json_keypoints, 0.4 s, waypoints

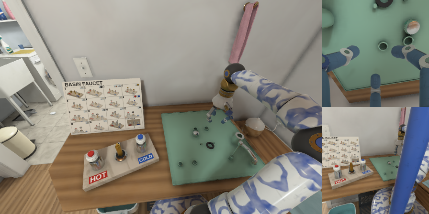R 447 -214 122, 1 1 -100, 70 71 1, 57, tips 0 -36 147, 32 18 147, -32 19 147. Base. Camera 25 139 570, 77 -11 -62, -14 -99 0
{"arm": {"points": [446.5, -214.3, 241.9, 420.0, -241.0, 121.6, 474.3, -186.3, 122.2], "thumb": [0.0, -36.5, 146.5], "index": [31.5, 18.5, 146.6], "middle": [-31.6, 18.5, 146.6]}, "base": [0.0, 0.0, 0.000]}

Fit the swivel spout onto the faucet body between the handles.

{"arm": {"points": [368.2, -322.1, 212.3, 343.8, -352.4, 92.4, 392.1, -292.1, 92.2], "thumb": [0.0, -36.4, 146.5], "index": [31.2, 18.7, 146.9], "middle": [-32.0, 18.6, 146.7]}, "base": [-0.1, 0.1, 0.000]}
